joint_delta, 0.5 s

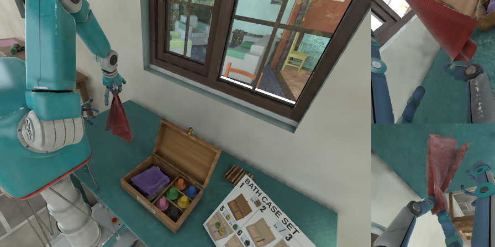R joints 161 15 -143 116 25 16 86, 377 -1 361, 26 27 -93, -33 93 17, 0, tips 0 -3 125, 76 0 122, 0 10 125, -75 0 122. L joints -5 57 -44 123 -140 -10 -96, 334 164 172, 63 -77 -8, -77 -64 0, 40, tips 0 27 123, 94 0 111, 0 -27 123, -94 0 111. Torso joints 553. Base. Camera -80 -699 811, 67 42 -61, 59 -80 10

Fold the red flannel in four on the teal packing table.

R500501500500500500500500t500526480i500500500m500464470r500500500 L500500500500500500500499t500500500i503500497m500500500r496500496 B500500500
